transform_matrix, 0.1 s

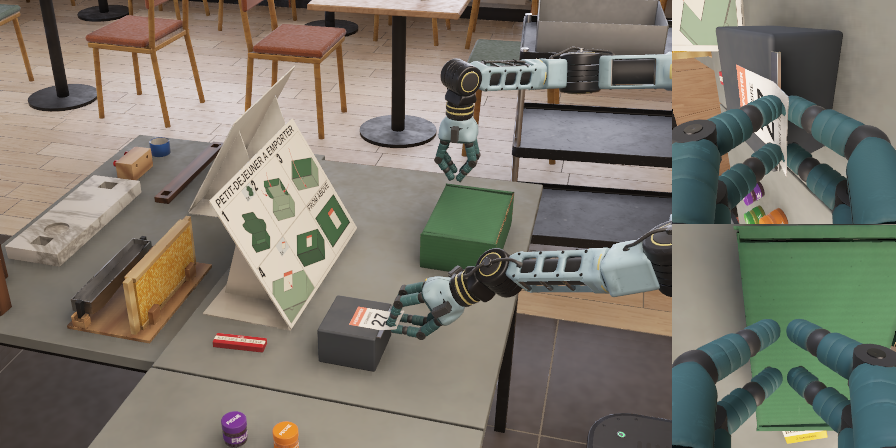R 580 -67 159, 0 0 -100, -100 2 0, 3, tips 19 -10 131, 19 10 131, -19 10 131, -19 -9 131. L 595 415 83, 81 0 -59, -59 0 -81, 0, tips 18 6 130, 19 -8 131, -19 -8 131, -19 6 131. Base. Camera 287 1698 1018, 27 -83 -49, -95 -30 -2
right matrix: -0.018 -1.000 -0.003 0.580 -1.000 0.018 0.000 -0.067 0.000 0.003 -1.000 0.159; gripper: 0.003; thumb: 0.019 -0.010 0.131; index: 0.019 0.010 0.131; middle: -0.019 0.010 0.131; ring: -0.019 -0.009 0.131
left matrix: -0.003 -0.591 0.807 0.595 -1.000 0.003 -0.002 0.415 -0.002 -0.807 -0.591 0.083; gripper: 0.000; thumb: 0.018 0.006 0.130; index: 0.019 -0.008 0.131; middle: -0.019 -0.008 0.131; ring: -0.019 0.006 0.131
base: 0.000 0.000 0.000

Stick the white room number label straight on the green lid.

left matrix: -0.004 -0.592 0.806 0.593 -1.000 0.003 -0.002 0.416 -0.001 -0.806 -0.592 0.095; thumb: 0.018 0.002 0.129; index: 0.019 -0.003 0.129; middle: -0.019 -0.002 0.128; ring: -0.019 0.001 0.129
